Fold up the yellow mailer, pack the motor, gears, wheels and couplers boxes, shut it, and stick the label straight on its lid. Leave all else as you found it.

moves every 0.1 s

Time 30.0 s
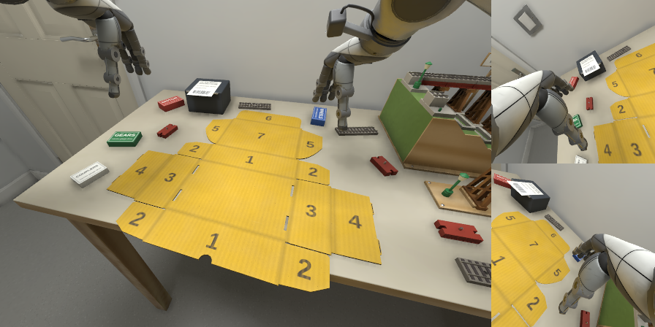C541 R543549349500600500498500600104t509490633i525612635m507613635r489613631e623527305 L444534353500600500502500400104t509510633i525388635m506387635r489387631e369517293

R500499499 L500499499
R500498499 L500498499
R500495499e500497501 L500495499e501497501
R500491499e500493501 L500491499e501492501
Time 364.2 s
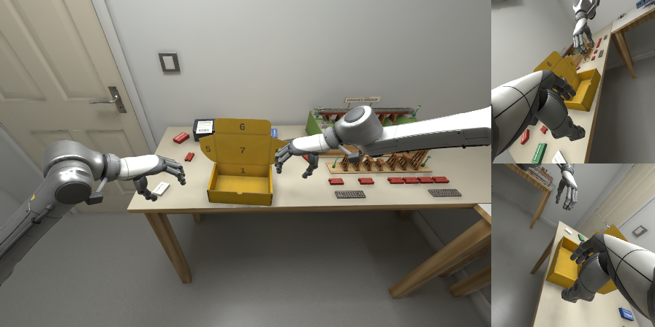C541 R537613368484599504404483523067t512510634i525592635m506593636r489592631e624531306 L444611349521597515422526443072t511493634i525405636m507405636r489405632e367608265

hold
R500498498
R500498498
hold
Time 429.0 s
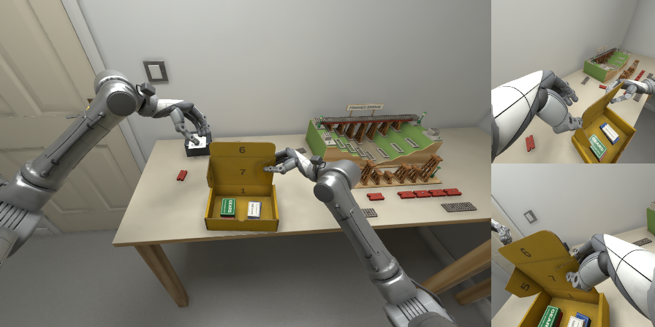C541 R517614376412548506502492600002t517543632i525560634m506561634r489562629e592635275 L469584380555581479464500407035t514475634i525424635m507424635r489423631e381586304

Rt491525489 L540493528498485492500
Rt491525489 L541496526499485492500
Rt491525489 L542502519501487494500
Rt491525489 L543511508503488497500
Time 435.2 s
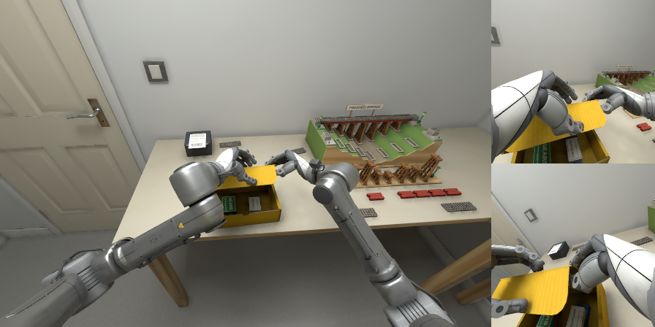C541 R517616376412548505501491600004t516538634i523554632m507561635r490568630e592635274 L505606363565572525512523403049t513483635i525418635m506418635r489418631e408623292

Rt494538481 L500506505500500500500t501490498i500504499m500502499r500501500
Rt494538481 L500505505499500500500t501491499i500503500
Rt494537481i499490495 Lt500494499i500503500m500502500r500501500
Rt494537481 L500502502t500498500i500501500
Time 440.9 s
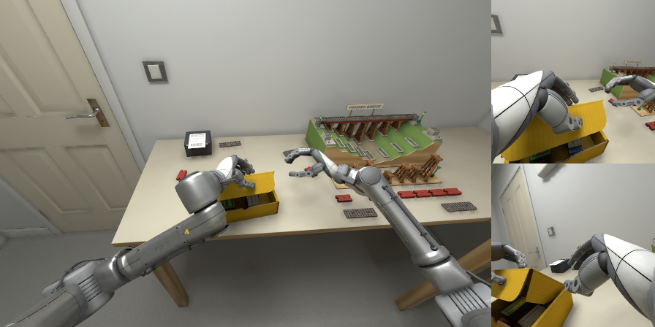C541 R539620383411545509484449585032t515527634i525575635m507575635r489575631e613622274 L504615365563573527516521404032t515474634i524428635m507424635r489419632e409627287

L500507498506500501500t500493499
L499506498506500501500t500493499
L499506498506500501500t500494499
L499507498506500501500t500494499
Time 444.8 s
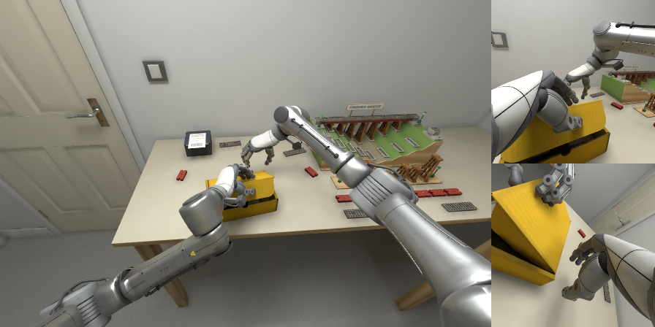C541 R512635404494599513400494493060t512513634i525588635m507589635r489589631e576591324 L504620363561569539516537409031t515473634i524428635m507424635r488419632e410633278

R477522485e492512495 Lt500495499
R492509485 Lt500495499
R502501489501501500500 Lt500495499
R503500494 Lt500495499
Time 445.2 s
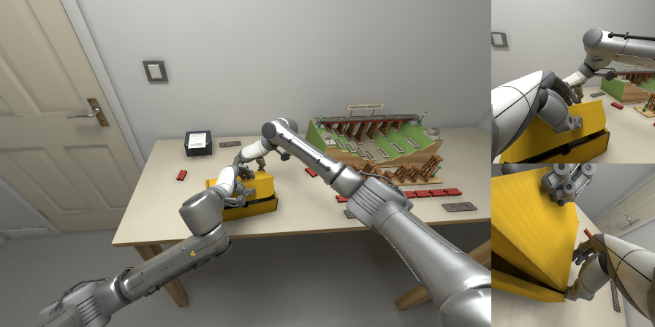C541 R504642399498599516400499494060t512513634i525588635m507589635r489589631e576596321 L504620363561569538516537408031t515473634i524428635m507424635r488419632e409633278

R502500496500501501500 L500500499501500500500t500494499
R502500496500502501500t500500499 L500501499t500495499
R503500495 L500502498502500500500t500495499
R503500495499502500500 L500503498t500495499
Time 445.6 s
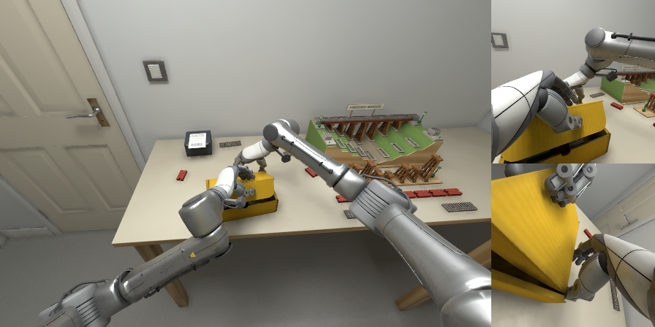C541 R505642398498599516400498495059t512513634i525588635m507589635r489589631e578597320 L504620362562568539515538409030t515473634i524428635m507425635r488420632e409634277

R502500495 L500503499502500501500t500495499r500501500
R502500495500502500500 L500503499502500501500t500494499
R503500495500503500500 L499503499502500500500t500494499r500501500
R503500495 L500503498502501500500t500494499r500501500
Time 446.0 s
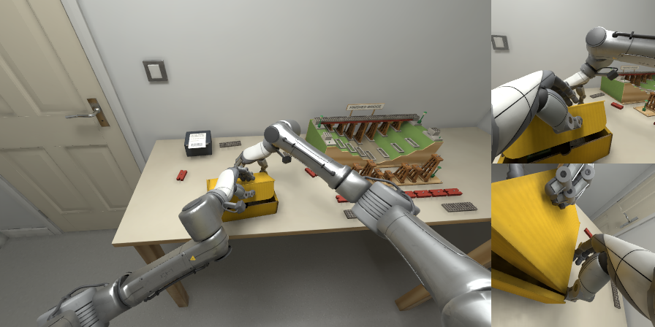C541 R506642396498599516400499498060t512513633i525588635m507589635r489589631e579597320 L504621362561568541515541410030t515473634i524428635m507426635r488420632e409634275

R502500495500502501500t500500501 Lt500495499e497499499
R502500495500503501500 L500502499502500500500t500495499
R502501495 L500503499502500500500t500494499
R502501495500502500500 L500503499502500501500t500494499r500501500
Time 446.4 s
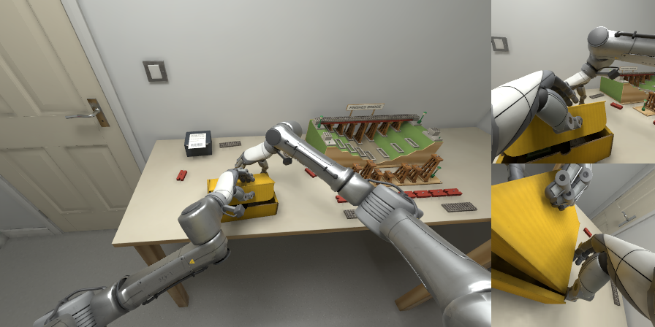C541 R506642396498599516400498500061t512512634i525588635m507589635r489589631e581599319 L504622361562567542514543411030t515473634i524428635m507426635r488420632e408635274

R502501495t500502500 L500503499502500501500t500494499
L500503499502500500500t500494499
Lt500495499r500501500
L500502500501500500500t500495499
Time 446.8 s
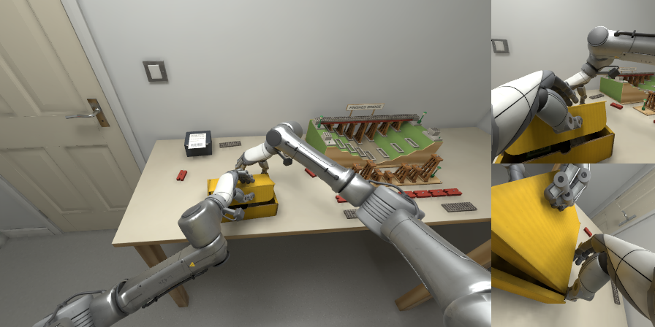C541 R507642395499599516400499501060t512512634i525589635m507589635r489589631e581599318 L504623361561566543513545412030t515473634i524428635m507426635r489421632e408635272

Lt500495499
Rt500502500 Lt500495499
Lt500495499
Rt500502499 L500501501t500494499
Ri501500500 L500502501501500500500t500494499
L500503501502500500500t500494499
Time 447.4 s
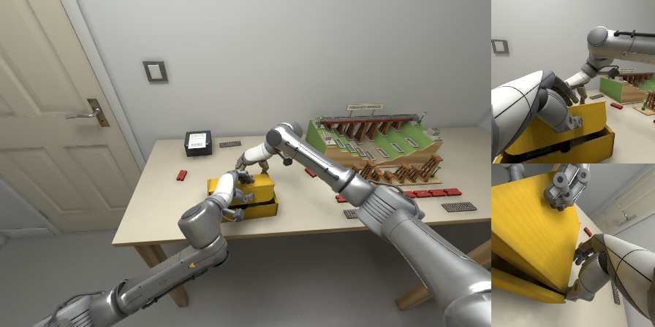C541 R507642395499599516400499501059t513513634i525589635m507589635r489589631e581599318 L504623361561566543513546412030t515473634i524428635m507426634r489421632e408636272

L500503502t500495499
L500503502502500501500t500495499
L500503502t500495499
Rt500501501i501499500 L500504501502500500500t500495499r500502500
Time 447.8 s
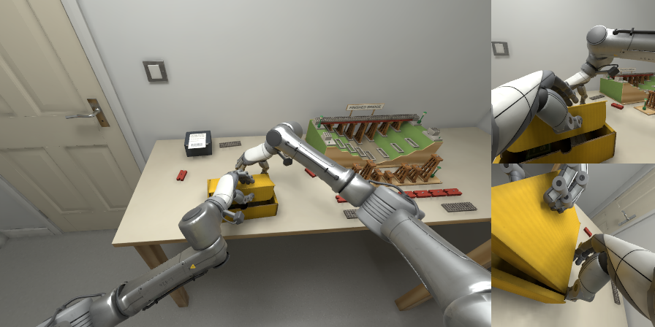C541 R507642395499599516400499501059t513514633i525589635m507589635r489589631e581599318 L504624361561566545513548413029t515472633i524428635m507426634r489421632e408636271

L500506500503500500500t500495499
Rt500500501 L500507499503499500500t500495499
L500507500503499500500t500494499e502503495
L500507500503500501500t500494499e501502496
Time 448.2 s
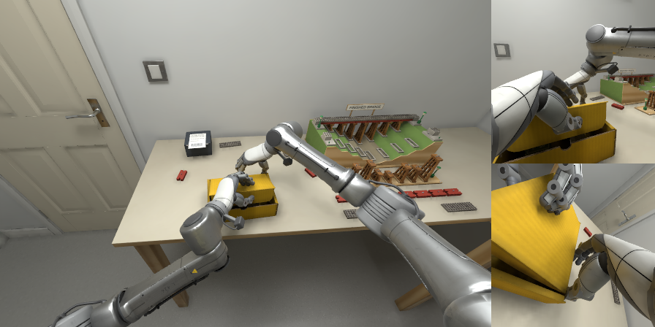C541 R507642395499599516400499501060t512513634i525589635m507589635r489589631e581599318 L504626361561564548513551415030t515474633i524428635m507427634r489422632e409638268

L500508500503500501500t500494499e502504494
L500508500503500500500t500494499
Rt500502500 L500507500503500500500t500493499
L500506500503500500500t500492499
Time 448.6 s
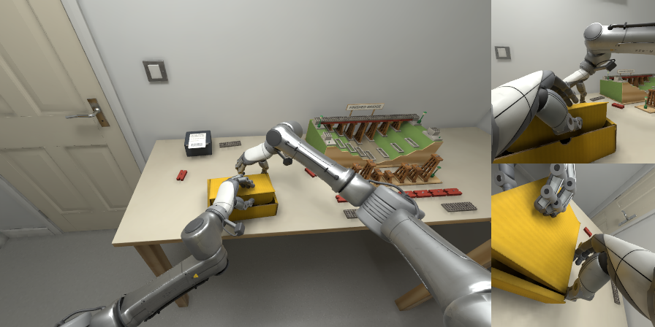C541 R507642395499599516400499501060t512512634i525589635m507589635r489589631e581599319 L504628360560562550512554417032t514475633i524428635m507427634r489421632e410639265

Rt500502499 L500507500503500500500t500492499
L500506500503500501500t501492499
L500506500t501492499
L500505501501499500500t501492499
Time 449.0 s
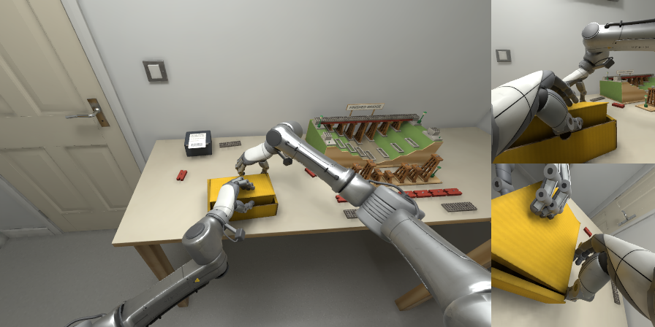C541 R507642395499599516400499501059t513514633i525589635m507589635r489589631e581599318 L504631360560561552511558419032t514476634i524428635m507427634r489421632e411641261

L500503501t501492499
Lt501491499
Lt501491499
Rt500501501 Lt501491499
L500499501497500500500
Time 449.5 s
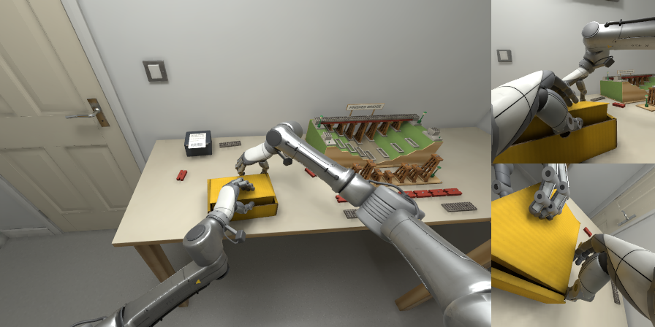C541 R507642395499599516400499501059t513513634i525589635m507589635r489589631e581599318 L504631359559560553512559420033t514476634i524428635m507426634r489421632e412641260

Rt500501501 L500498500492499501500
Rt500501500 L501498499489498502500t500496499r500501500
L501498498487497503500t500499500m500501500r500501500
L501497497487497503500t500500499i500499500m500501500e500490524
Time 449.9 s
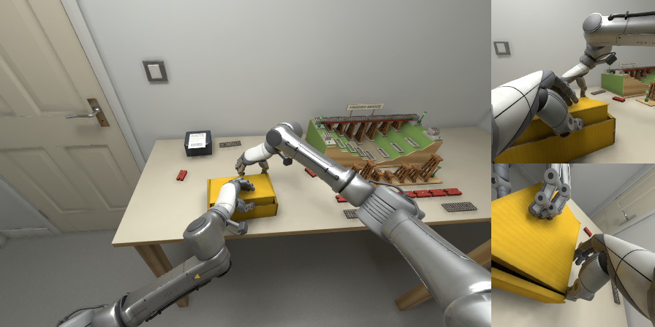C541 R507642395499599516400499501060t512513634i525589635m507589635r489589631e582599318 L504631359557568547512549414035t514478634i524428635m507425635r490418632e410638267

L501496497487498503500t500498500
Ri500499500 L501496497487498503500t500499500m500500499r499502499
L501497497487498503500i500499500
L502497497488498503500t499503500i500496500m500496500r499499499
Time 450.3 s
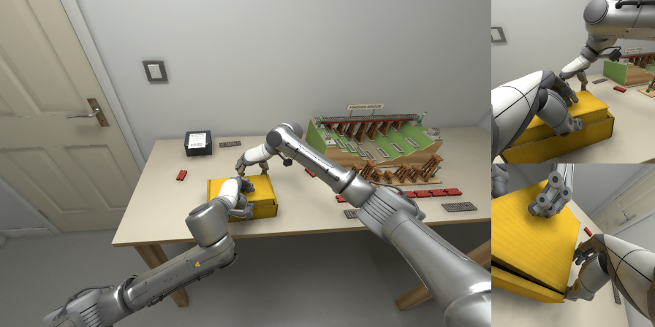C541 R507642394499599516400499501059t512513634i525588635m507589635r489589631e582599318 L504630357552579533514530406036t514478634i525427635m507425634r489417632e412635276

Ri499500500 L502496497488498503500t500502500i500494500m500496501
L501498497490500505500t500503500i500494500
Ri500501500 L500501496494503509500t500499500i500497500m500498500r499502500e501488520
L500504495497505512500t500503500i500496500m500497500r499501500e497487519
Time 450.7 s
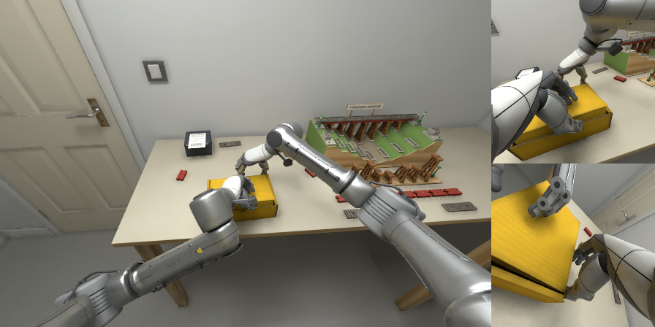C541 R507642394499599516400498501059t513514634i525588635m507589635r489589631e582599318 L504630356546586522512518402043t514480634i525421635m507421635r489414631e414631284

L500506495500507515500t500501500i500498500
L499508495502509516500t499504499i500496500m500496500r499500500
Rt500499500 L498509495502511515500t499506499i500494500m500494500r499496500
L497511496502512514500t499509500i500491500m499490500r500492500
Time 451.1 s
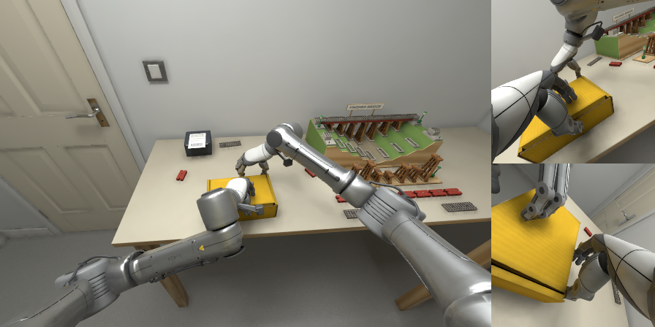C541 R507642394499599516400498501059t513514634i525589635m507589635r489589631e582599318 L503634354526595518494521402051t513483634i525416635m507416635r488413631e412626290

L497513498502512513500t499508500i500491500m499488500r501491500
L497510499501509509500m499488500r501495500
L499504499500504504500m500491500r500499500
Lm500494501r500502500
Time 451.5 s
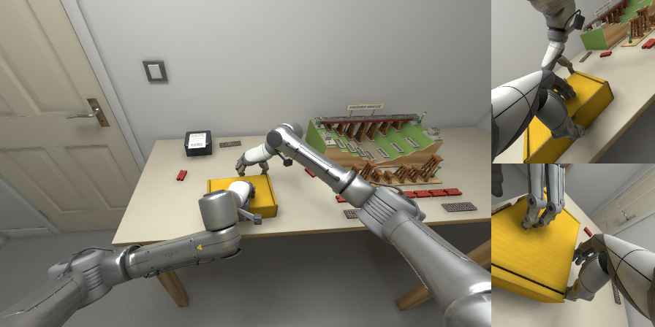C541 R507642395499599516400498501060t512513634i525589635m507589635r489589631e582599318 L502638354515597518478521405068t512491634i525408635m506405634r489405632e409623293

hold
Lm500498502r500501500
Lm500499502
hold
R499492503 L500492499m500500501
R499480508 L500479499t500499500i500501500m500498501e501490512
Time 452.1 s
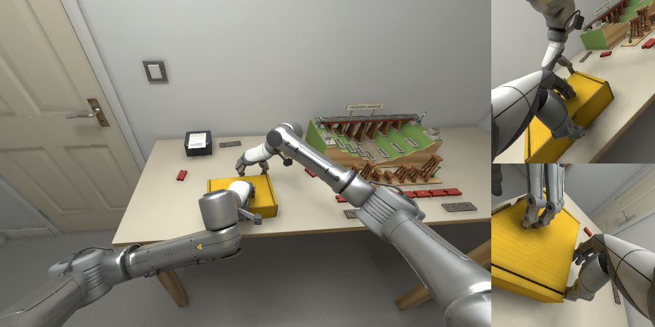C541 R507641395499599516400498501060t512513634i525589635m507589635r489589631e581599318 L502637353515597518478521405070t512491634i525407635m506403636r489407632e409622294

R505465506t501504500i500496500m500496500r500496500 L500469501t501496500i500504500m500504499r500504500e501486516
R516451499t501507500i500493500m500492500r500493500 L498467502501500500500t501492500i500508500m500508499r500507500e502486516
R524456482497498500500t502510500i500490500m500489500r500490500 L488477512504497501500t502490500i500510500m500511499r500510500e494489509
R528476460493494500500t502511500i500489500m500489500r500489500 L473490529508494501500t502489500i500511500m500512500r500511500e484492500
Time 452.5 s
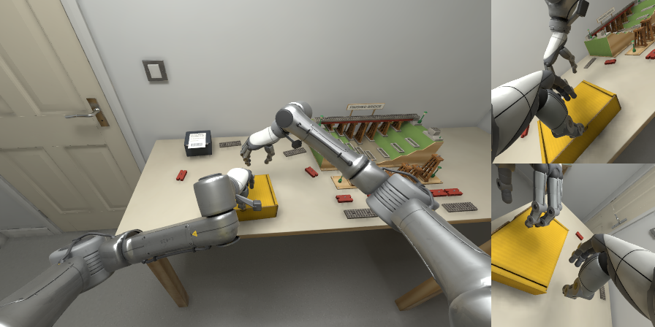C541 R513624394498599514400498500047t513519634i525582635m507582636r489583631e588591320 L499625356514597521480523405056t513485634i525415635m506410635r489413632e409617299

R529491448490491500500t502510500i500488500m500489500r500489500 L463498540510492501500t502490500i500505500m500512500r500506500e478494494
R529495446489490500500t502510500i500490500m500494500r500490500 L460501543512492501500t500498500i500505500m500506500r500505500e479495493
R521496459491493500500t500503500i500495500m500494500r500495500 L460501543512492502500t500498500i500503500m500504500r500504500e482496493
R510498481495497500500t500503500i500497500r500496500 L461501542512492502500t500498500i500503500m500503500e486497494
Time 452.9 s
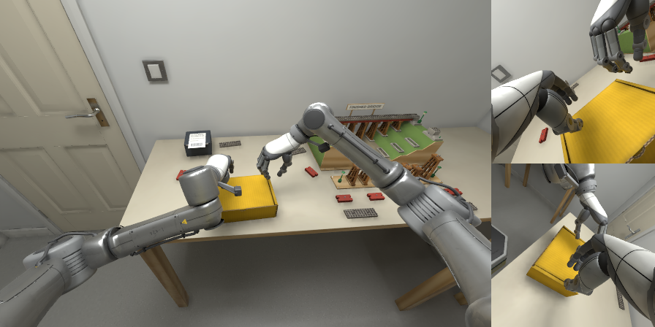C541 R524620373497600502401497488025t515530634i525570635m507572636r489571631e602593312 L483624376509593537490538408040t514478634i525422635m506421635r489421632e399614297

R502500495i500498500m500498500 L460501543512491501500t500495500m500502500e489497494
Rt501510497i499493498m500497498 L460502543513491501500t501483496i499509498m500506498e492499495
Rt500502500i500499500m500499500 L460501543513491501500t500500501i500501500m500501500e496500497
Rt500505499i499498499m500498499 L461501543512492502500t500495499i500504499m500503499e500501500
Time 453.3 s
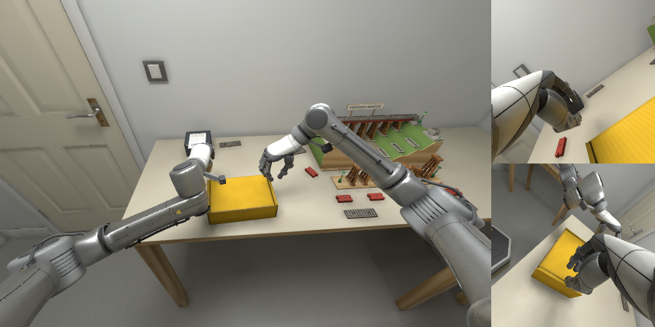C541 R525621372497600500401497488015t516536633i525565634m507568634r489569631e603593312 L465625396501585553501553415023t516467632i524428634m506426634r489423632e396613295

Rt500508498i499496499m500497499 L461501543512492502500t498508502i501495501m500498501e503501502
Rt500499500i500501500m500500501 L461501543513491501500e507501504
Rt499496501i501504501m500502501 L471501531510494501500
L488501512
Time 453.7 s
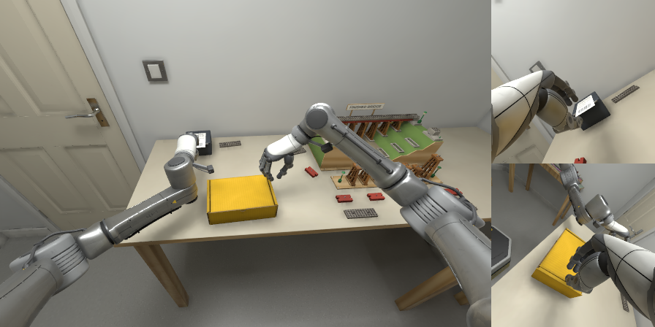C541 R525621372497600500401497488012t517538633i524565634m507567635r489569631e603593312 L450625413493576565508565425033t515473634i525424635m506424635r489423632e397613296

Rm500501500
L501499498501499500500
hold
L500499499500500500500
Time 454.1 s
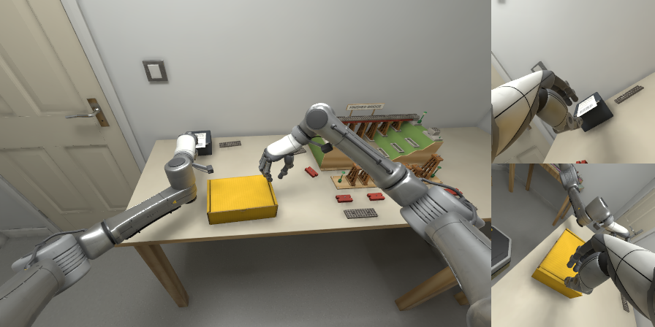C541 R524621372497600500401497488020t516533634i525569635m507569635r489569631e603593312 L449625415492574567509567426035t514474634i525424635m506424635r489423632e397613296

L500499499
hold
R501499498
hold
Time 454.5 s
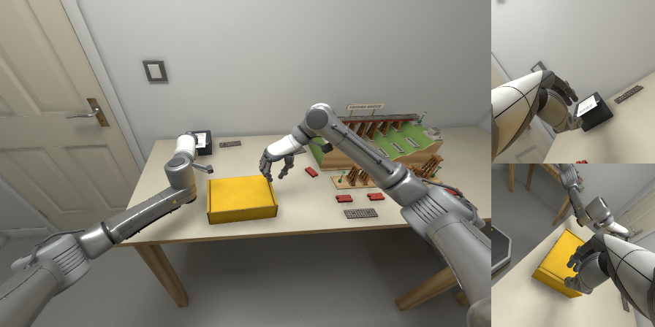C541 R525621372497600500401497488020t516533634i525569635m507569635r489569631e603593312 L449625415492574566509567426035t514474634i525424635m506424635r489423632e397613296

hold
L500502502
L497515514504500500500
L495528526507500501500
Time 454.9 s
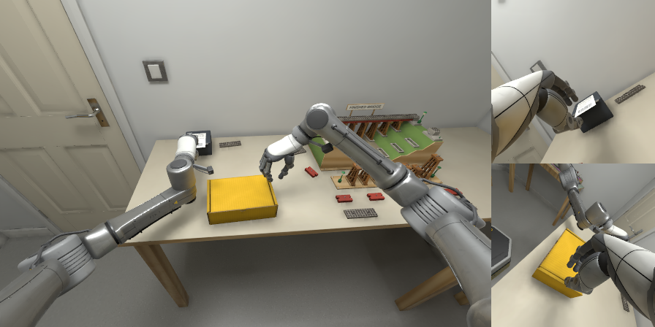C541 R525621372497600500401497488020t516533634i525569635m507569635r489569631e603593312 L448630420492572569509570429035t514474634i525424635m506424635r489423632e399614296

L495528533508500501500e527503512
R500499499 L496518534509500501500e527495519
L496509530508501501500
L497503523507501501500
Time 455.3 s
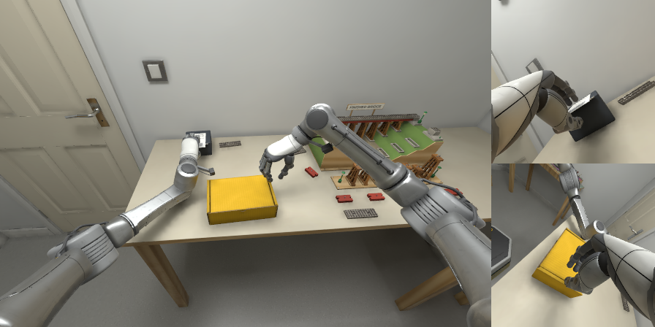C541 R525621371497600500401497488020t516533634i525569635m507569635r489569631e603593311 L446637434491563577507578437035t514474634i525424635m506424635r489423632e410614302

L498499512
L499498503502500500500
hold
Lt500497500i500501500m500501500r500502500
Lt501494500i500504500m500505500r500506500
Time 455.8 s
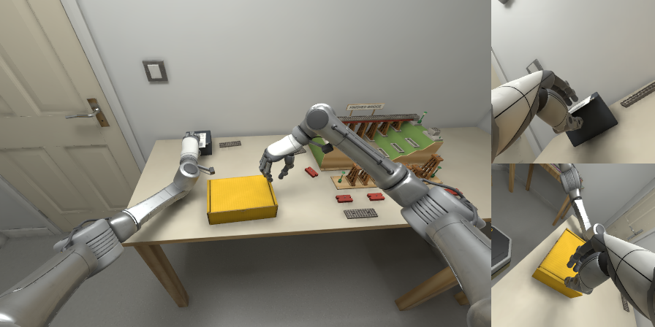C541 R525621371497600500401497488020t516533634i525569635m507569635r489569631e603593312 L446637436491561579507580440034t514474634i525424635m506424635r489424632e412612305

hold
Lt501495500i500504500m500505500r500506500
Lt501496500i500504500m500505500r500506500
Lt501496500i500504500m500505500r500506500
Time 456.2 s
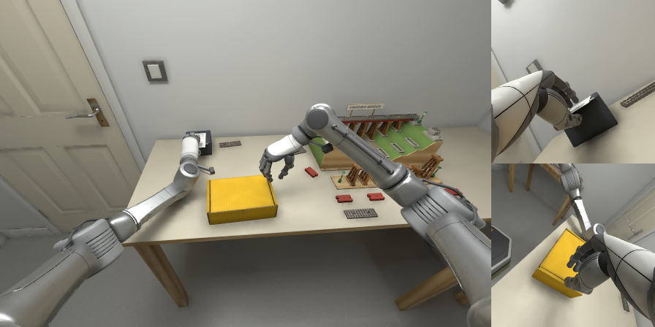C541 R525621371497600500401497488020t516533634i525569635m507569635r489569631e603593312 L446637436491561579507579440022t516468634i525429635m506430635r489431632e412612305

Lt501496500i500504500m500505500r500506500
Lt501496500i500505500m500505500r500506500
Lt501496500m500505500r500506500
Lt501496500i500505500m500505500r500506500
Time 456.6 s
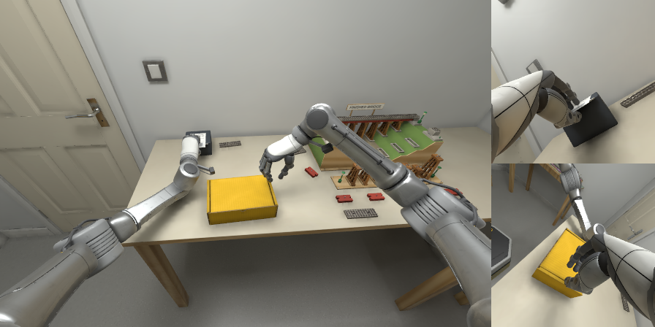C541 R525621371497600500401497488020t516533634i525569635m507569635r489569631e603593312 L446637436491561579507580440011t516463634i525434635m506436635r489439632e412612305

Lt501496500i500505500m500505500r500506500
Lt501496500i500505500m500505500
Lt501495500i500505500m500500499r500502499
Lt501496500i500505500r500501499
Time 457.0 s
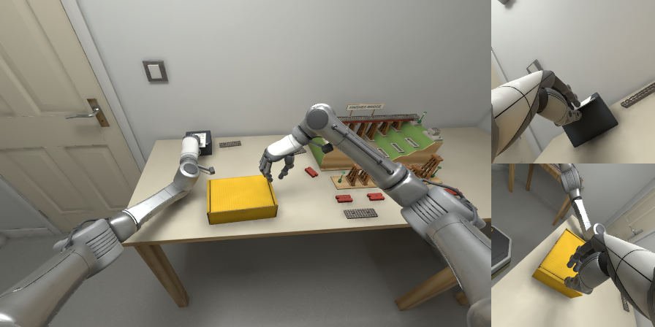C541 R525621372497600500401497488020t516533634i525569635m507569635r489569631e603593312 L446637436491561579507580440006t517461635i525439636m506439636r489443632e412612305

Lt500498499i500501500m500502499r500502499
Lt501493497i499503498m500504499
Lt501487495i498506497m500505499
Lt502484494i498508496m500506498r500503499
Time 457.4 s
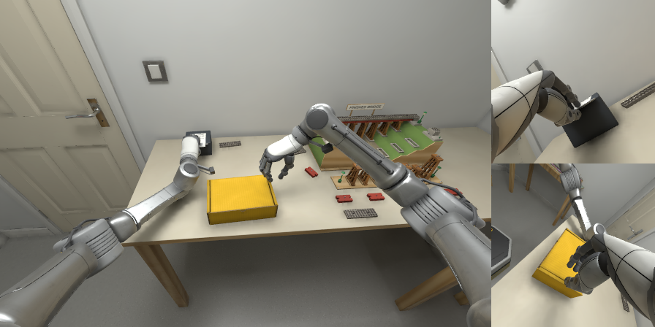C541 R525621372497600500401497488020t516533634i525569635m507569635r489569631e603593312 L446637436491560579507580440004t517460634i525440635m506440635r489443632e412612305

Lt501486495i499507497
Lt500489496i499508497m500507497r500504498
Lt500490497
Lt500490497
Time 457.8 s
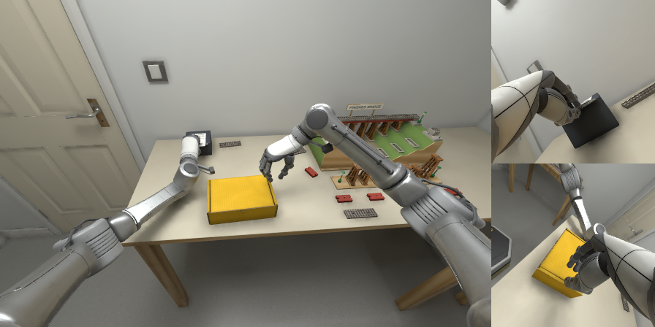C541 R525621372497600500401497488020t516533634i525569635m507569635r489569631e603593312 L446636436490560579507580440000t518456633i525441635m507440635r489443632e412612305

Lt500490497i499507498
L501500498t500490497
L501494496t500490496m499507497
L501486493500500500500t500490496
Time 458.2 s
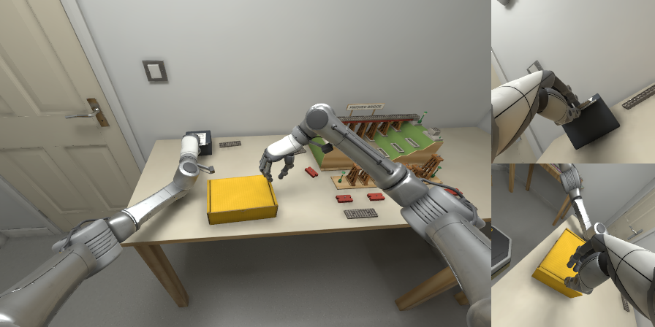C541 R525621371497600500401497488020t516533634i525569635m507569635r489569631e603593311 L446635436490560579507580440000t518456633i525442635m507442635r489444631e412612304

L502478488501500500500t500490496i498507497
L502470483502500500500t499491497r500501500
L502462482502500500500t499491497
L502456482502500500500t499491497e484495496
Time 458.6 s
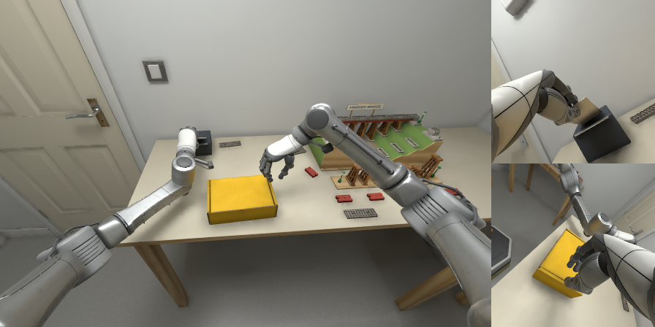C541 R525621371497600500401497488020t516533634i525569635m507569635r489569631e603593312 L447621429491559580507581442000t518455633i524443635m506443634r489446631e406613301

L502454482t499491497e483492498
L504458481501502500500t499491497r500501500e484492498
L509475478501509500500t499491497e481495493
L513492477501515500500t499490497e478497488
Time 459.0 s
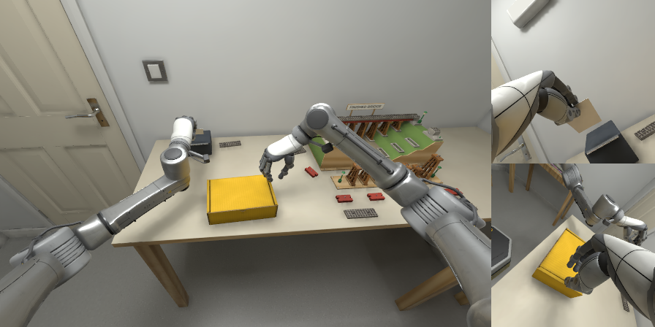C541 R525621371497600500401497488020t516533634i525569635m507569635r489569631e603593312 L450607421498558582501582442000t518456633i524443634m506443634r489446631e397610298

L514500477501518500500t498490497
L515502477500519500500t498490496r500501500
L516502477500519500500t498490496
R500499499 L516502477500519500500t498490496
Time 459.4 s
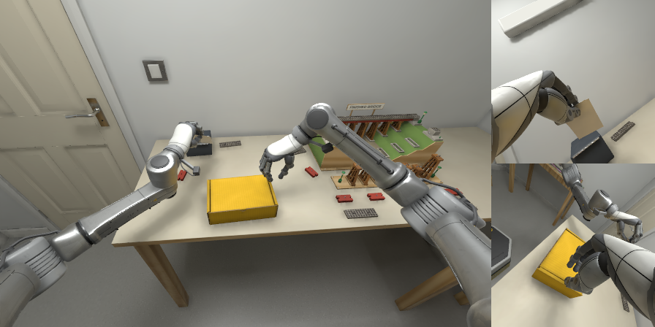C541 R525621372497600500401497488020t516533634i525569635m507569635r489569631e603593312 L457607412517557580487582444000t518455633i524443634m506443634r489447631e388610292

L516502477500520499500t498490496
L516502477500520499500t498490497r500501500
L516503478500519500500t497491497
L516503479500519500500t497491497
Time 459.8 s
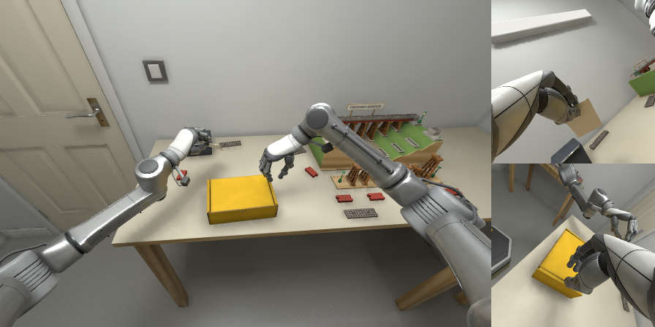C541 R525621372497600500401497488020t516533634i525569635m507569635r489569631e603593312 L466608401542557571470582451000t518455634i524443634m506443634r489448631e385613286

L516503479499519500500t497490496
L517503478499519500500t497490496
L517502478500519499500t497491496
L516502479500519499500t497491496
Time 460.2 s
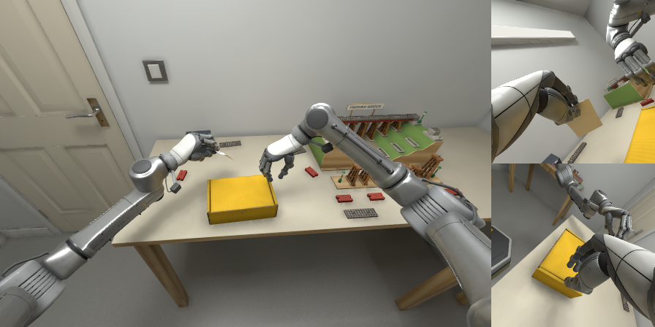C541 R525621372497600500401497488020t516533634i525569635m507569635r489569631e603593312 L474609391560557556458582461000t518456633i524443634m506443634r489448631e388617283

L517503479499519500500t497491497m500504498e510505504
L517503479499519500500t496490497i500505498e510502507
L517503479500519500500t496490497
L517502479500519500500t496490496
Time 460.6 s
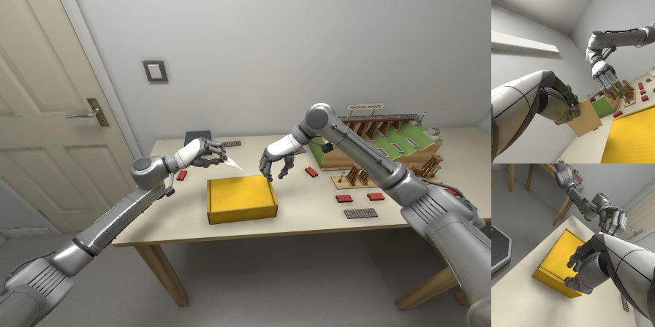C541 R525621372497600500401497488020t516533634i525569635m507569635r489569631e603593312 L481610381573557538449582475000t518456634i525443634m507443634r489448631e391618284

L518502479499519500500t496491496
L518502480499519500500t496491496
L518502480500519500500t496491496
L517501481500518500500t496490497i499504499
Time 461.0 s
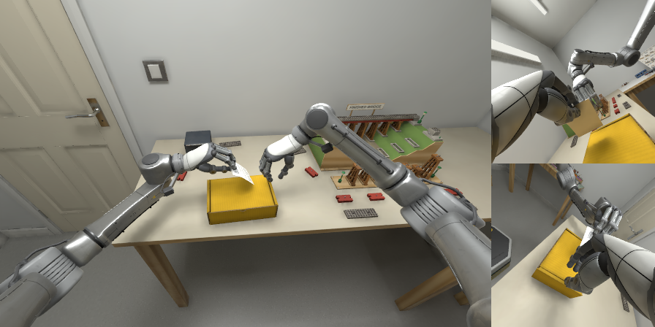C541 R525621372497600500401497488020t516533634i525569635m507569635r489569631e603593312 L489611372581557515444582490000t518456633i525443634m507443634r489448631e394616290

L510500488499511501500t496490497
Lt496490497
L500499498500500500500t496491496
Lt495491496i499505498
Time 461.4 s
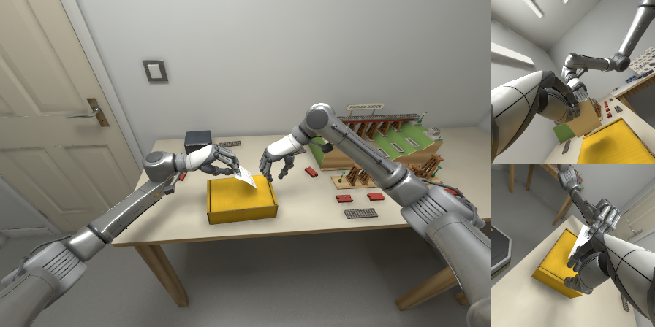C541 R525621372497600500401497488020t516533634i525569635m507569635r489569631e603593312 L491612369581557510443582493000t518456633i525443635m507443634r489448631e395615292

Lt495491497
Lt495490497m499504498
L500501499500501500500t495490497
L500507501497506500500t495490496
